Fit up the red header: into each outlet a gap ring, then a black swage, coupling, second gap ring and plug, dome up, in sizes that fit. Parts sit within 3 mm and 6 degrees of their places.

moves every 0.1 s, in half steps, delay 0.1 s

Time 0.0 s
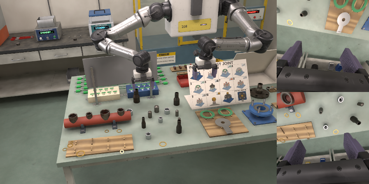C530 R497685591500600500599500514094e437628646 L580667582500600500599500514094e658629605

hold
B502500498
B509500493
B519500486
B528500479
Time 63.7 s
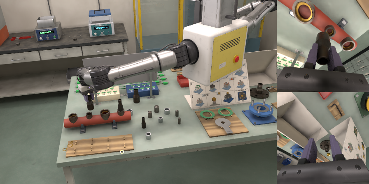C530 R629676713500600500535500594034e701597691 L410712611500600500418500443026e449640543

L403496469501494503500e491502537
L410496474501494503500e495506542
L429498478499496502500
L450498485499496502500
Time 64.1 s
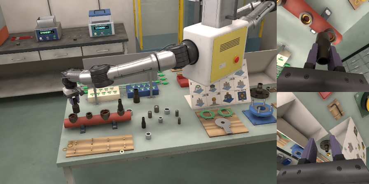C530 R629676713500600500535500594034e701597691 L390711604500600500420501440026e448642551

L474498493
hold
hold
hold
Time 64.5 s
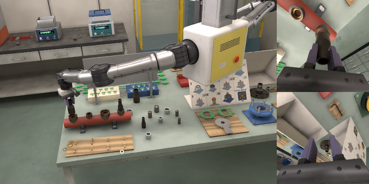C530 R629676713500600500535500594034e701597691 L385711603500600500421500439026e448643555

L499516502
L501532503
L502534504
L500526500
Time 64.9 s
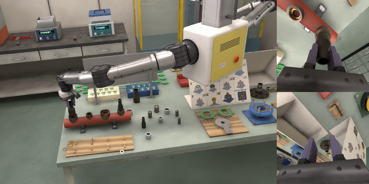C530 R629676713500600500535500594034e701597691 L385716603500600500421500439026e448645557

L498518499
L500516500
hold
hold
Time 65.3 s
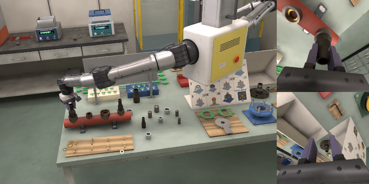C530 R629676713500600500535500594034e701597691 L385720603500600500421500439026e449647559

hold
L500504500500500500516
hold
hold
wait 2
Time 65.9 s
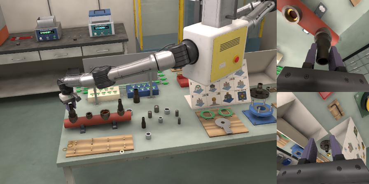C530 R629676713500600500535500594034e701597691 L385720603500600500421500439035e449647559

hold
hold
hold
L500474500500500500503
L502446501
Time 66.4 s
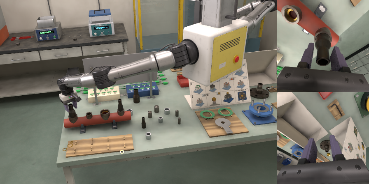C530 R629676713500600500535500594034e701597691 L385721603500600500421500439042e449648559

L505422503500502500500
L517414511502504501500e494454461
L544434531505506503500e497460456
L571468545508510505500
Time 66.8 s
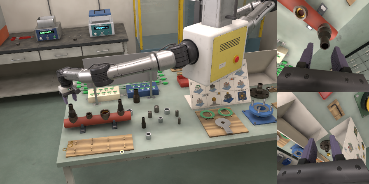C530 R629676713500600500535500594034e701597691 L387705604499600501420500440045e448640552

L586496555510514506500
L589510557513514506500
L587514558513512506500
L587514558511512505500
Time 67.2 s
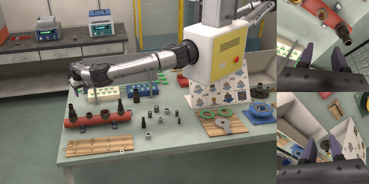C530 R629676713500600500535500594034e701597691 L404702616494599508415499447045e449637544

L588516559513514506500e500506504
L588516559513514506500e499504509
L588514556513514506500
L589514557512514503500
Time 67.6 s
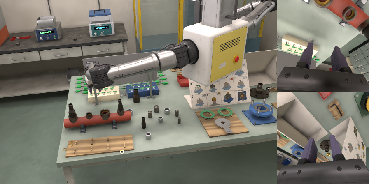C530 R629676713500600500535500594034e701597691 L423705628490598518410499455045e449639544

L587514558512514503500
L587514558514514504500
L588516556514514504500
L588520556512512503500e499520542
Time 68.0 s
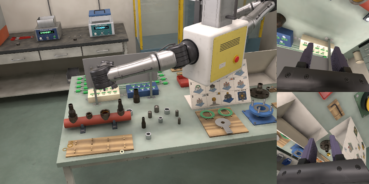C530 R629676713500600500535500594034e701597691 L442708641489595528406500465045e449643549

L585526557512512503500
L583530555512514503500
L584538554512514503500
L583538553512512503500
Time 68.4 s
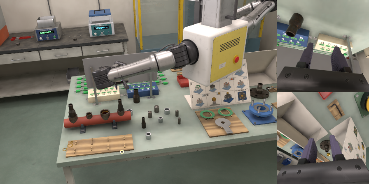C530 R629676713500600500535500594034e701597691 L461714653490592538403500475045e449649559

L579536551512512503500
L573534546511510502500e517536548
L557528537509508501500
L540518526507506500500
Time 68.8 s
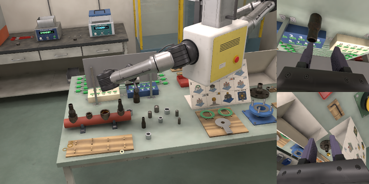C530 R629676713500600500535500594034e701597691 L478722665492588547401500483045e452658570

L521510511503504499500
L507502504
hold
hold
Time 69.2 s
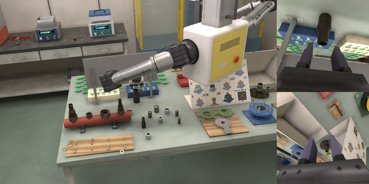C530 R629676713500600500535500594034e701597691 L484724668493587549401500486045e454661574

L497524512
L497546524
L499552528
L498546525
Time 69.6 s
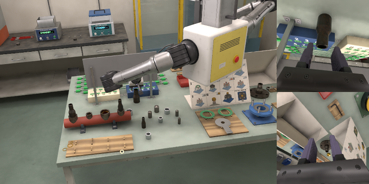C530 R629676713500600500535500594034e701597691 L483729671493587549401500486045e456664576

L497536519
L497524512
L500512507
hold
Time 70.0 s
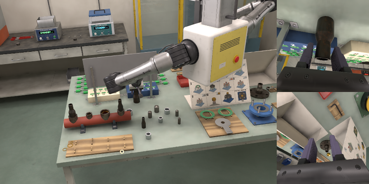C530 R629676713500600500535500594034e701597691 L483737675493587549401500487045e459668581

hold
hold
L498500499500500500478
hold
hold
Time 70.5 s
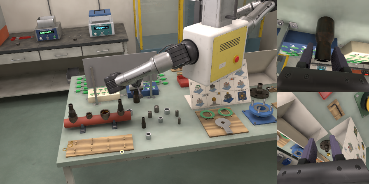C530 R629676713500600500535500594034e701597691 L483738676493587549401500487045e459669581

hold
hold
hold
hold
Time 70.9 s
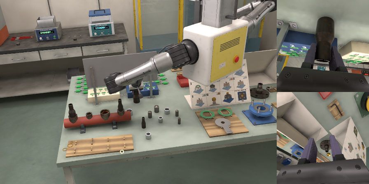C530 R629676713500600500535500594034e701597691 L483738676493587549401500487033e459669581

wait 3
L497476498e490484496
L490454489e481470485
L471438467e472458458
L454436442e468452432
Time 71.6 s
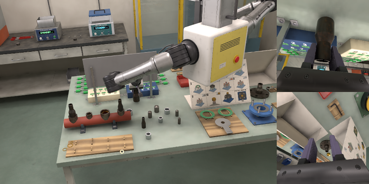C530 R630676713500600500535500594034e701597691 L482733674493587549401500486033e457666580

L445440430e471450420
L444448428e476450416
L442450427e482450413
L443452426e488450414
